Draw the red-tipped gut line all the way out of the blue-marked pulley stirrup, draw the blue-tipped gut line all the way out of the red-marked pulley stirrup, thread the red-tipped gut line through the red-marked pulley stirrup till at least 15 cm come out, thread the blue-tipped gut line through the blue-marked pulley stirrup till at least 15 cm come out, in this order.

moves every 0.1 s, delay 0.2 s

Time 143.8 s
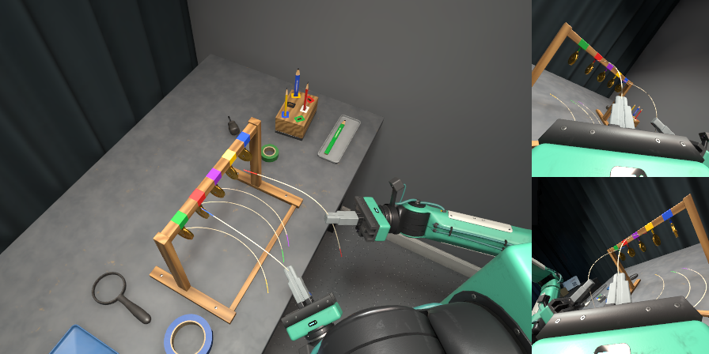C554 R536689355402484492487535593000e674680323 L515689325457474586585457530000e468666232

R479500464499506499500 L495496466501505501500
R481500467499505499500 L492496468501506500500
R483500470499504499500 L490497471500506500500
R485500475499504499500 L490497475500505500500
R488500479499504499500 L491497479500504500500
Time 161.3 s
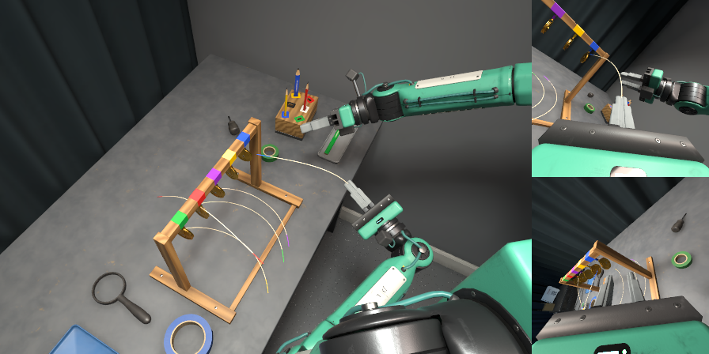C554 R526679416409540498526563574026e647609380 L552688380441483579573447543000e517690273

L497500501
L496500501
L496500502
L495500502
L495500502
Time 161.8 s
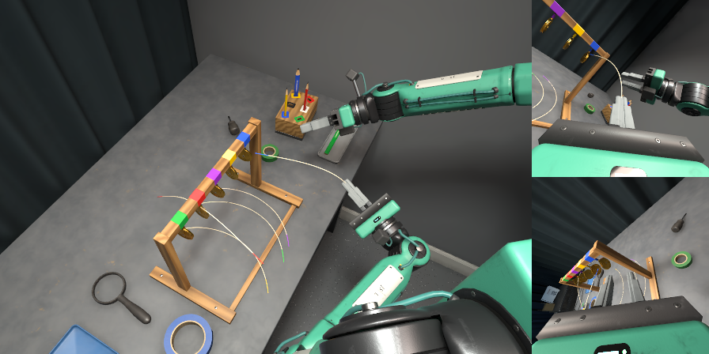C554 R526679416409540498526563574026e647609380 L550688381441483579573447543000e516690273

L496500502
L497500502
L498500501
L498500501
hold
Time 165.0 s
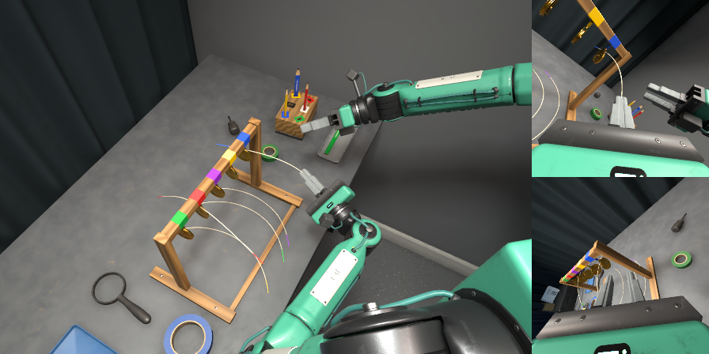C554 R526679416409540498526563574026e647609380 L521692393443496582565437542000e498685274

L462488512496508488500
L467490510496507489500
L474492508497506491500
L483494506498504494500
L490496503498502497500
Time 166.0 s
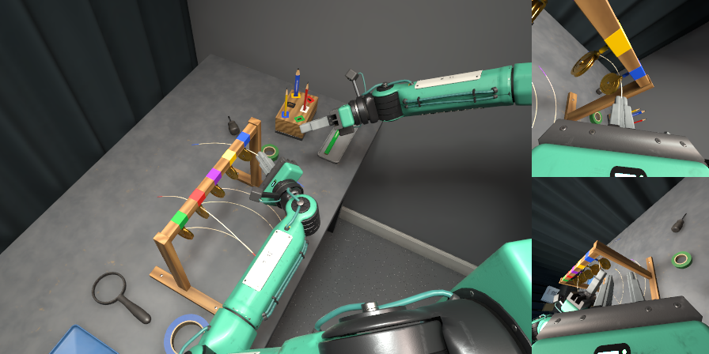C554 R526680416409540498526563574026e647609380 L499687400457516589554426539000e478676271

hold
L501499499
hold
hold
L503498494
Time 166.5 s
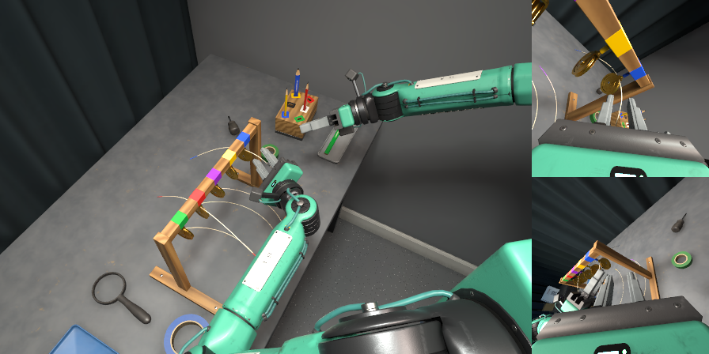C554 R526679416409540498526563574026e647609380 L499687400457516589554426539026e478676270

L506497487
L510496479
L513494473
L516490469
L518486468e499500485
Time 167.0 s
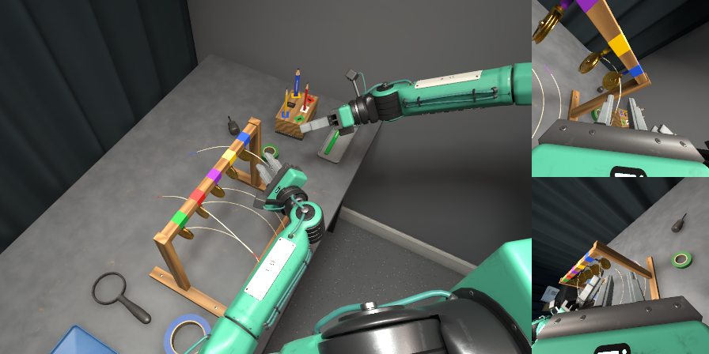C554 R526679416409540498526563574026e647609380 L503686392457516589554425539026e477677265

L518484472e499500489
L515484478
L511488485
L508491490
L504494495
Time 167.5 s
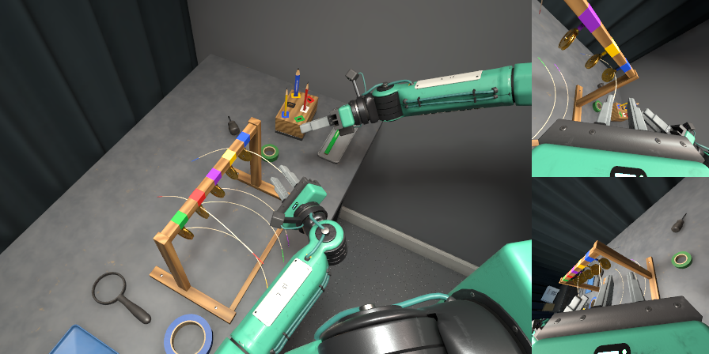C554 R526679416409540498526563574026e647609379 L510679380457516589554426539026e477677259

L502497498
L501499499
hold
hold
hold
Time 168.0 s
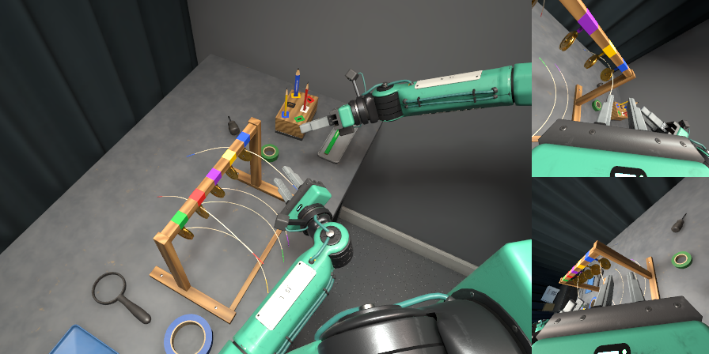C554 R526680416409540498526563574026e647609379 L512677378457516589554426539026e478677258

hold
L502499499
hold
hold
hold
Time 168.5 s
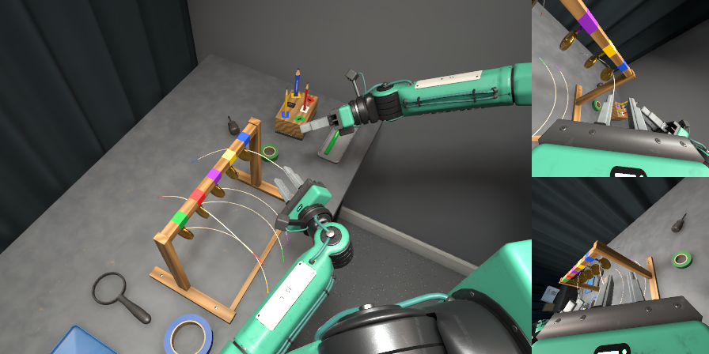C554 R526679416409540498526563574026e647609380 L512677378457516589554426539026e478677258

hold
hold
hold
hold
hold
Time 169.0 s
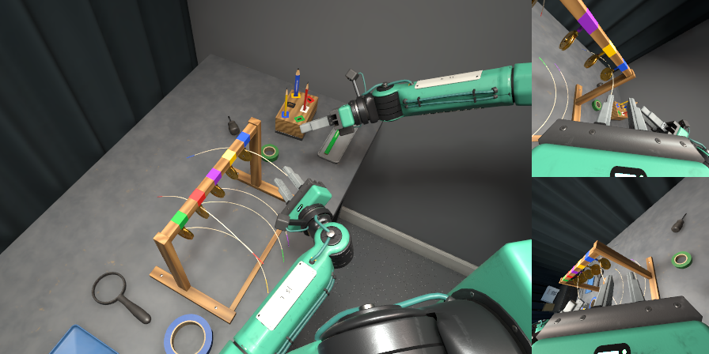C554 R526679416409540498526563574026e647609380 L512677378457516589554426539026e478677258

hold
hold
hold
hold
hold
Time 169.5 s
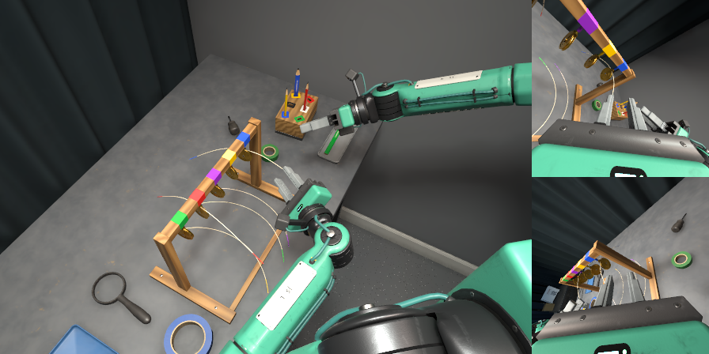C554 R526679416409540498526563574026e647609379 L512677378457516589554426539026e478677258

hold
hold
hold
hold
hold
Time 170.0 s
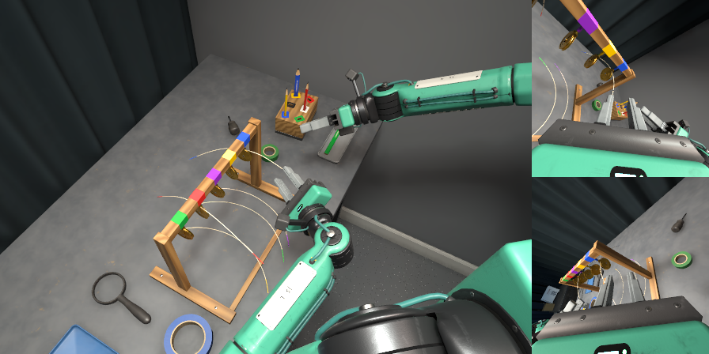C554 R526679416409540498526563574026e647609380 L512677378457516589554426539026e478677258

hold
hold
hold
hold
hold
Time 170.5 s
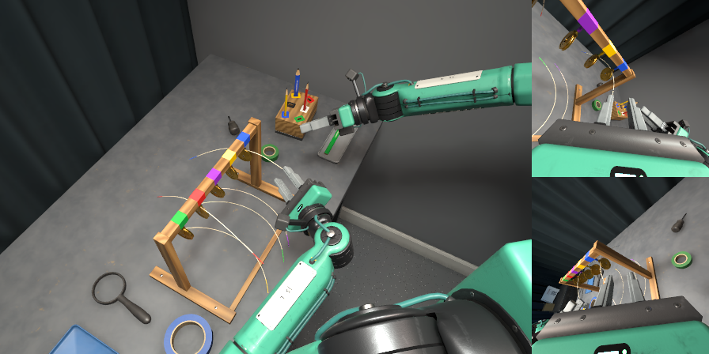C554 R526679416409540498526563574026e647609380 L512677378457516589554426539026e478677258

done
